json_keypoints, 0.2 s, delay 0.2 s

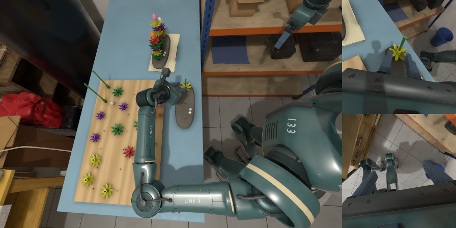R 307 -282 200, 0 0 -100, 0 -100 0, 110. L 484 114 89, 4 -76 -64, -100 -6 0, 30. Base. Camera 234 335 681, 30 -17 -94, -68 -73 -9
{"right": {"points": [306.8, -281.8, 319.9, 306.9, -216.6, 200.0, 306.7, -346.6, 199.9]}, "left": {"points": [479.0, 206.1, 166.5, 459.4, 112.8, 89.4, 509.2, 115.8, 89.3]}, "base": [0.0, 0.0, 0.000]}

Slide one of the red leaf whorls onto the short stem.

{"left": {"points": [492.3, 265.4, 176.6, 490.6, 170.1, 99.6, 538.9, 182.3, 99.5]}, "base": [-0.2, 0.1, 0.000]}
